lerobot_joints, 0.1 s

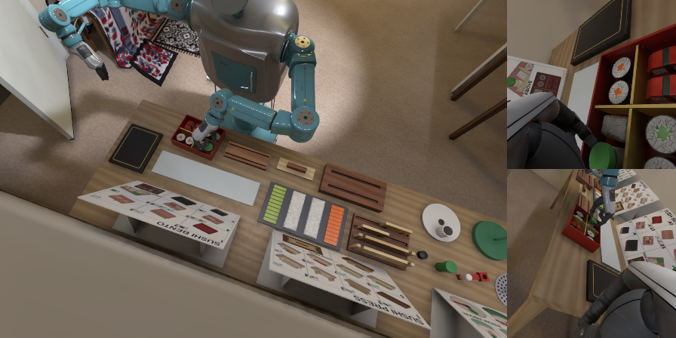R joints 63 86 -34 97 121 -85 -58, 448 -423 138, 0 0 -100, 35 94 0, 0, tips 15 39 124, 17 51 125, 7 43 71. L joints 104 28 -92 119 55 -79 52, 506 49 51, 8 24 -97, -79 60 9, 19, tips 16 -23 124, 15 -71 125, 6 -43 72. Torso joints 171. Base. Camera 890 351 969, -37 -10 -92, -40 91 7
{"right_j1.pos": 63.3, "right_j2.pos": 86.2, "right_j3.pos": -33.6, "right_j4.pos": 96.8, "right_j5.pos": 120.8, "right_j6.pos": -85.4, "right_j7.pos": -57.6, "right_grip.pos": 0, "right_thumb_x.pos": 14.9, "right_thumb_y.pos": 38.9, "right_thumb_z.pos": 124.5, "right_index_x.pos": 16.9, "right_index_y.pos": 50.9, "right_index_z.pos": 125.2, "right_middle_x.pos": 6.7, "right_middle_y.pos": 43.2, "right_middle_z.pos": 71.4, "left_j1.pos": 103.7, "left_j2.pos": 27.8, "left_j3.pos": -91.6, "left_j4.pos": 118.5, "left_j5.pos": 54.6, "left_j6.pos": -79.4, "left_j7.pos": 51.9, "left_grip.pos": 20, "left_thumb_x.pos": 15.6, "left_thumb_y.pos": -23.3, "left_thumb_z.pos": 123.9, "left_index_x.pos": 15.4, "left_index_y.pos": -71.1, "left_index_z.pos": 125.4, "left_middle_x.pos": 5.9, "left_middle_y.pos": -43.3, "left_middle_z.pos": 72.2, "t1.pos": 170.9, "forward.pos": 0.0, "left.pos": 0.0, "turn_left.pos": 0.0}

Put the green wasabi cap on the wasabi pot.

{"right_j1.pos": 63.4, "right_j2.pos": 86.2, "right_j3.pos": -33.6, "right_j4.pos": 96.8, "right_j5.pos": 120.7, "right_j6.pos": -85.4, "right_j7.pos": -57.6, "right_grip.pos": 0, "right_thumb_x.pos": 15.2, "right_thumb_y.pos": 40.9, "right_thumb_z.pos": 123.9, "right_index_x.pos": 17.3, "right_index_y.pos": 48.5, "right_index_z.pos": 124.4, "right_middle_x.pos": 6.6, "right_middle_y.pos": 43.1, "right_middle_z.pos": 72.1, "left_j1.pos": 102.8, "left_j2.pos": 27.8, "left_j3.pos": -92.2, "left_j4.pos": 118.4, "left_j5.pos": 53.3, "left_j6.pos": -78.9, "left_j7.pos": 52.2, "left_grip.pos": 17, "left_thumb_x.pos": 15.5, "left_thumb_y.pos": -24.8, "left_thumb_z.pos": 123.7, "left_index_x.pos": 15.9, "left_index_y.pos": -69.2, "left_index_z.pos": 124.6, "left_middle_x.pos": 5.8, "left_middle_y.pos": -43.4, "left_middle_z.pos": 72.2, "t1.pos": 170.9, "forward.pos": 0.0, "left.pos": 0.1, "turn_left.pos": 0.0}
